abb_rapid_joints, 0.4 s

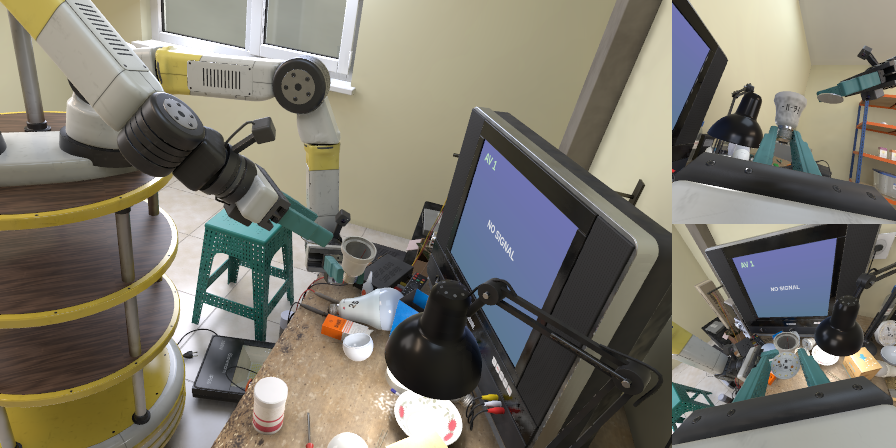R joints -32 51 0 80 67 40 73, 613 380 1008, 3 82 -58, 100 -4 0, 47. L joints 56 70 1 94 108 104 9, 608 463 897, 88 -29 37, -33 -94 5, 24. Camera 1159 79 1371, -74 46 -49, 45 88 14
T_ROB_R: MoveAbsJ [-32.3,51.1,-0.5,80.3,67.0,40.2,73.1], vmax, fine, tool0;
T_ROB_R: g_MoveTo 47.4;
T_ROB_L: MoveAbsJ [55.9,70.3,1.0,93.7,107.5,103.7,9.2], vmax, fine, tool0;
T_ROB_L: g_MoveTo 24.1;

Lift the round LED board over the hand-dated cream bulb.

T_ROB_R: MoveAbsJ [-33.7,49.9,-1.1,80.0,66.1,40.5,75.6], vmax, fine, tool0;
T_ROB_R: g_MoveTo 44.9;
T_ROB_L: MoveAbsJ [59.5,73.0,7.0,88.2,100.8,105.9,9.7], vmax, fine, tool0;
T_ROB_L: g_MoveTo 21.1;
